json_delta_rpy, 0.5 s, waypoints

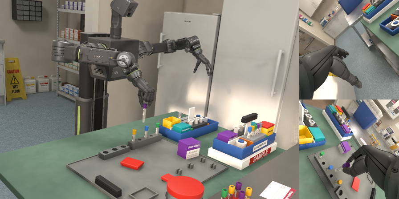R 554 -377 188, 0 0 -100, 98 22 0, 5, tips 13 26 104, 14 49 106, 5 37 53, -8 35 48, -18 34 44. L 456 358 230, 0 0 -100, -100 0 0, 81, tips 13 10 103, 18 -89 104, 3 -90 105, -11 -90 102, -24 -88 86. Base. Camera 1240 -1399 552, -53 81 -27, 82 57 9

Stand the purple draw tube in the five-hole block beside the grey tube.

{"right": {"position": {"x": 11.9, "y": 125.5, "z": 43.9}, "rotation": {"roll": 0.4, "pitch": 0.2, "yaw": 11.4}, "grip": 0.00, "thumb": {"thumb_x": 1.6, "thumb_y": 12.5, "thumb_z": -3.8}, "index": {"index_x": 1.7, "index_y": -11.8, "index_z": -4.0}, "middle": {"middle_x": 0.0, "middle_y": 0.7, "middle_z": -0.5}, "ring": {"ring_x": -0.1, "ring_y": -0.1, "ring_z": -0.1}, "little": {"little_x": 0.4, "little_y": -0.2, "little_z": 0.2}}, "left": {"position": {"x": 0.2, "y": 0.3, "z": -0.2}, "rotation": {"roll": -0.1, "pitch": 0.0, "yaw": 0.0}}}
